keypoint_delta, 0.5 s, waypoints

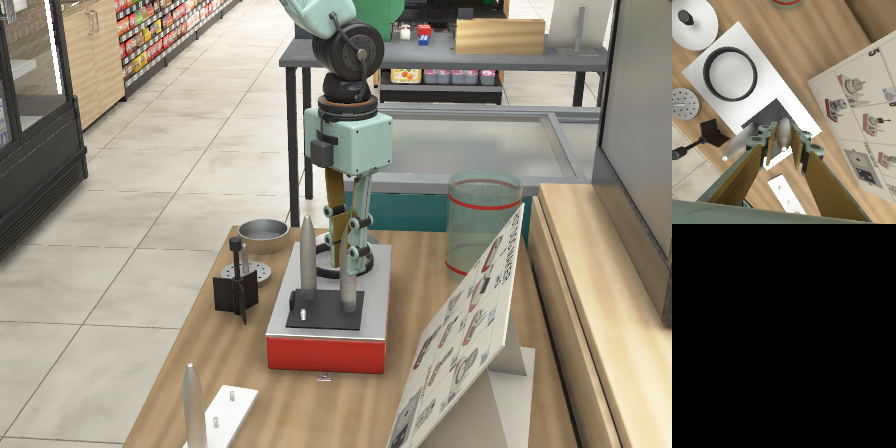R 15 602 1202, 0 100 0, 63 0 -78, 26. Camera 774, 0 41 91, 100 1 0

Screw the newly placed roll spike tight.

R500500499495500508507500492
